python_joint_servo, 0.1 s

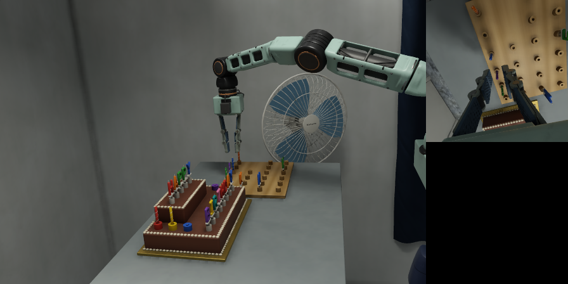R joints 11 67 -34 41 32 79 58, 664 -253 124, -1 1 -100, -100 2 1, 24. Torso joints 440. Base. Camera 302 1108 539, 29 -92 -27, -96 -28 -8
arm.servo_j([0.186, 1.173, -0.598, 0.717, 0.564, 1.373, 1.012])
arm.gripper.move(0.024)
torso.move(0.440)
base.move(0.000, 0.000, 0.000)

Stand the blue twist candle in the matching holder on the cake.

arm.servo_j([0.240, 1.235, -0.587, 0.606, 0.564, 1.392, 0.993])
